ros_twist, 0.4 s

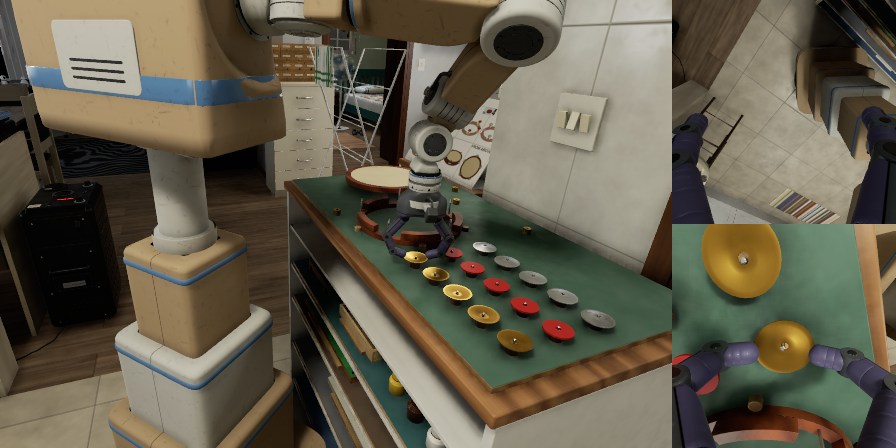R 179 -442 909, 0 0 -100, -45 90 0, 37, tips 0 -27 130, 0 27 130. L 293 340 1244, 0 0 -100, 0 -100 0, 126, tips 0 75 146, 0 -74 147. Base. Camera -533 -633 1290, 81 43 -40, 47 -88 3

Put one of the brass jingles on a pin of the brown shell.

right_twist: {linear: {x: 0.002, y: 0.000, z: 0.036}, angular: {x: 0.00, y: 0.00, z: 0.00}}
right_gripper: {position: 0.022}
right_thumb: {thumb_x: 0.000, thumb_y: 0.001, thumb_z: 0.002}
right_index: {index_x: 0.000, index_y: 0.004, index_z: 0.003}
left_twist: {linear: {x: 0.000, y: 0.000, z: 0.000}, angular: {x: 0.00, y: 0.00, z: 0.00}}
left_gripper: {position: 0.126}
left_thumb: {thumb_x: 0.000, thumb_y: 0.000, thumb_z: 0.000}
left_index: {index_x: 0.000, index_y: 0.000, index_z: 0.000}
cmd_vel: {linear: {x: 0.000, y: 0.000}, angular: {z: 0.000}}
